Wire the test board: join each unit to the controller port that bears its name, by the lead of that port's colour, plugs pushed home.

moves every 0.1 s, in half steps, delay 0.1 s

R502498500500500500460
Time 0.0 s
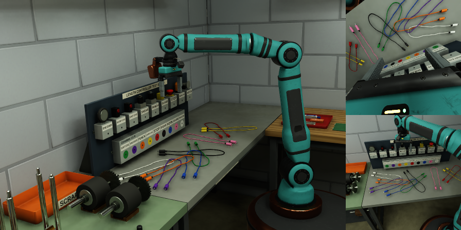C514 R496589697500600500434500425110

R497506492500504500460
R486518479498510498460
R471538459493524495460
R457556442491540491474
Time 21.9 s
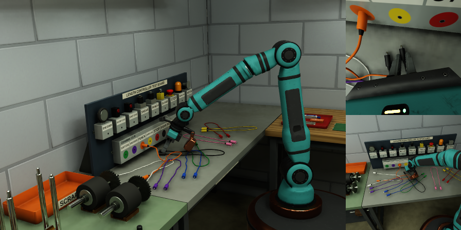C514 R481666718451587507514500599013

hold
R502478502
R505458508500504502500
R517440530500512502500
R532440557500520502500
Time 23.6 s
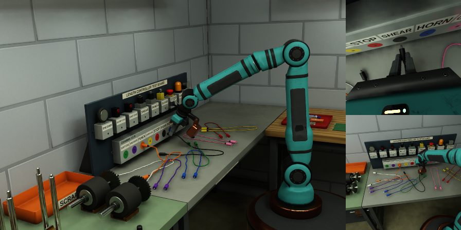C514 R492653749456586525548500587013

hold
hold
hold
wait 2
R493496507
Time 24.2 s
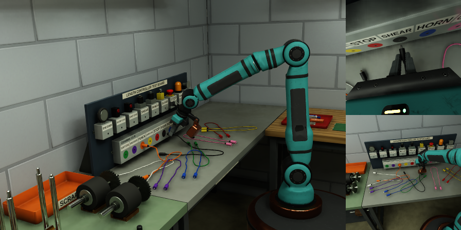C514 R492654749455586525548500587013

R483496512
R479498512
R483498510
R487496508500500500500
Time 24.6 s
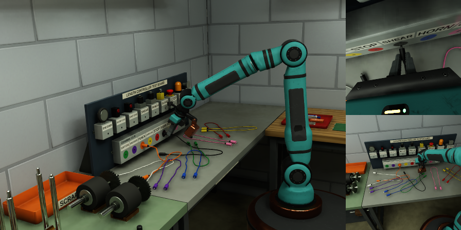C514 R489654751455586525548500587013

R489496507
R487496508
R485496510
hold
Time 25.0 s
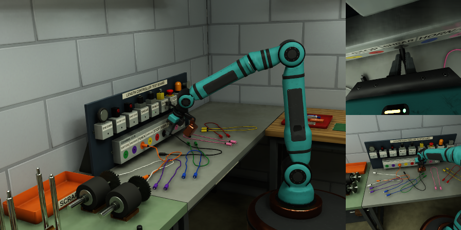C514 R487653751457587524549500587013

hold
R500496502
R504496500
hold
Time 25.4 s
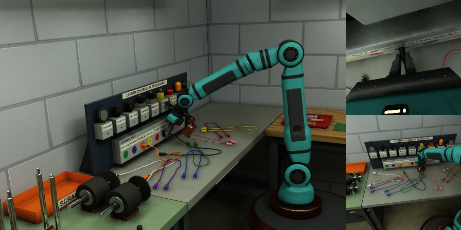C514 R487653752456587524548500587013

hold
R504496500
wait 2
R504496500500500500519
hold
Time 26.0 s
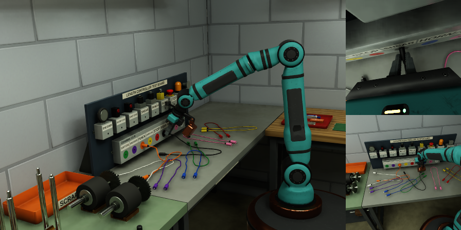C514 R487653752455586525548500587013

hold
R502498500
R510490497500508500500
R525478493500518500500
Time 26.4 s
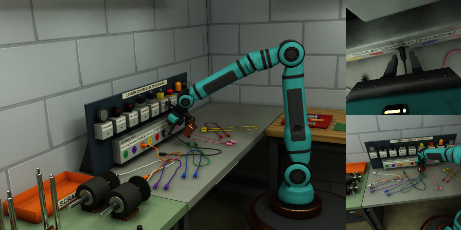C514 R487653752456586525549500587032

R545466489500536500500
R559466489500556500500
R566476493500574500500
R568488498500588500500
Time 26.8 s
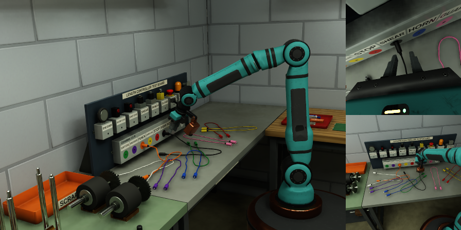C514 R496648750465586537572500569032

R571498502500594500500
R575504504500596500500
R579506503500596500500
R583506501500596500500
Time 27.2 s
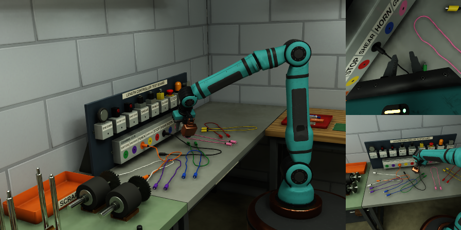C514 R507649750486586549596500527032

R591504500500596500500
R596504497500596498500
R604504496498596498500
R608504494498596498500
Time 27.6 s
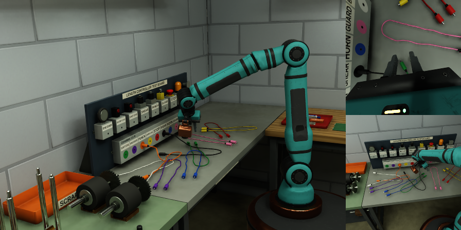C514 R522650750515586549595501470032

R608506492498596500500
R606508490500596500500
R602512491500598500500
R595514489498598498500
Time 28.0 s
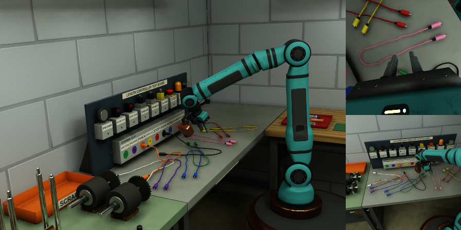C514 R540651748538586532563501423032

R589512488498596500500
R585508486498596500500
R583504485500594500500
R579502483500596500500
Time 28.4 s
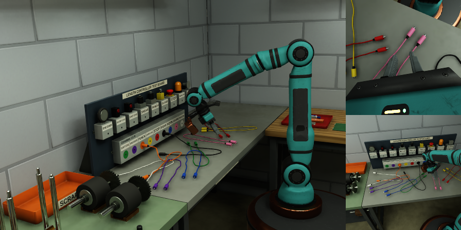C514 R555653746549587505510500400032

R573502484500592500500
R567502485500590500500
R557508486500578500500
R545518487500564500500
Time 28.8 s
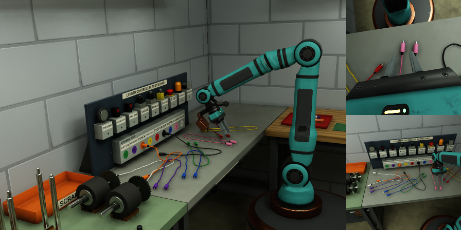C514 R568654743545587478455500411032

R531522490500542500500
R517522494500524500500
R508514497
hold
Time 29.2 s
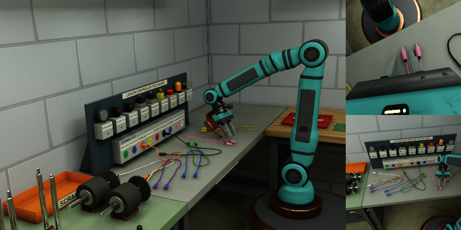C514 R573658742537587467434500425032

R502502500
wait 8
R500500500
hold
hold
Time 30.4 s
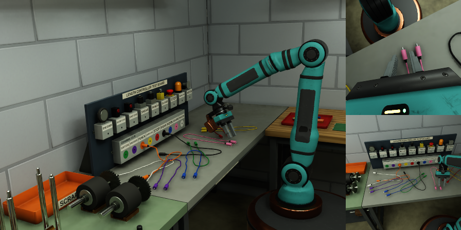C514 R573659742537587467434500425032

hold
R502516498500496500500
R502532498500494500500
R502538498500494500500
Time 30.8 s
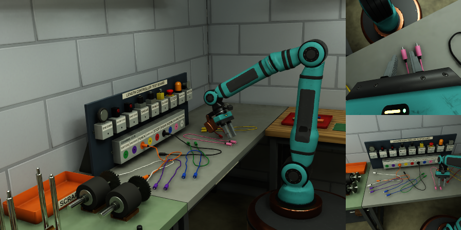C514 R573659742538587467434500425032

R500530498
R502516498
R502508500
hold
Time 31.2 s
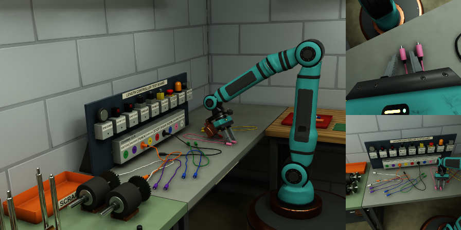C514 R573665742539587468436500423032

hold
hold
R500498498500500500468
hold
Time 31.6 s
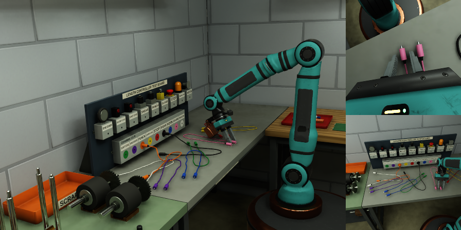C514 R573666742538587468436500423031

hold
R502498500
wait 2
R496476500500514500500
R488452503500532498500
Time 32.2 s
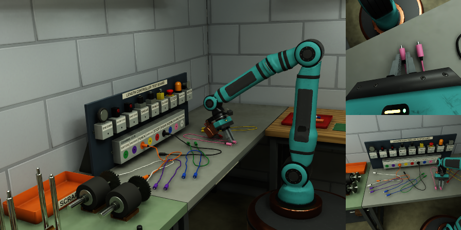C514 R573666742539587468436500423013

R471426509502556498500
R456416517504572496500
R438410525503586494500
R427410530501596494500
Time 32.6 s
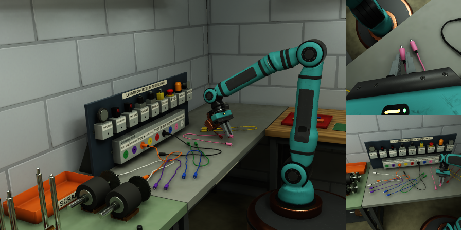C514 R568656743530587460417502444013

R421410535501600494500
R420410537499602494500
R420410539499602494500
R420408541497602494500
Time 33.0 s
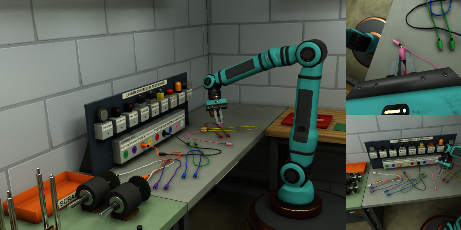C514 R555640749506586450400506499013

R420408543497602494500
R423418545495602494500
R425472547495602494500
R429532546494602497500
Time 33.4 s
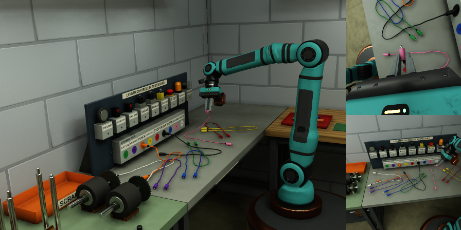C514 R541625757479586453419511557013

R433576546494602499500
R438588543494604499500
R440586543494604499500
R440584543494602499500
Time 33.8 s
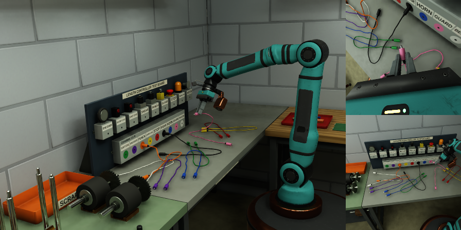C514 R529633765456585470467516593013

R439582545494598501500
R437576545496592500500
R438562543498574502500
R444544536498552502500
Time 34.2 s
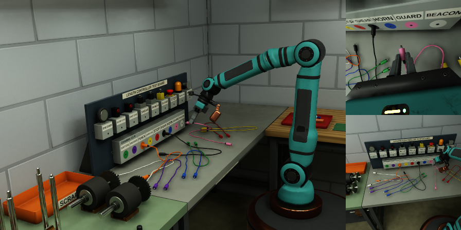C514 R518647774447584496525520595013

R458526525500530502500
R475514515
R489504507
R498500502500500500500
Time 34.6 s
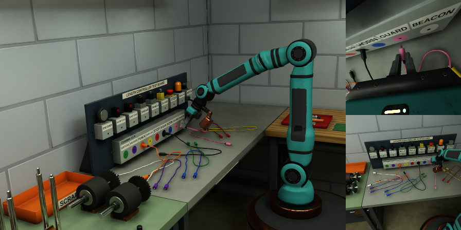C514 R509654779447584509547521586013

hold
hold
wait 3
R491496505
R483496510
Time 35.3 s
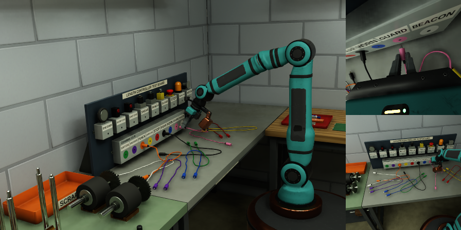C514 R509654779447584509547521586013

R479496510
R485498508
R487496506
R487496508
